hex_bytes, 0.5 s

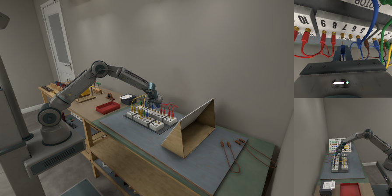R 69 511 1138, 27 81 52, -89 0 46, 12. Base. Camera 629, -1 36 93, 100 4 0

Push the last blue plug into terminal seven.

8387FE861800800800FFF800800800
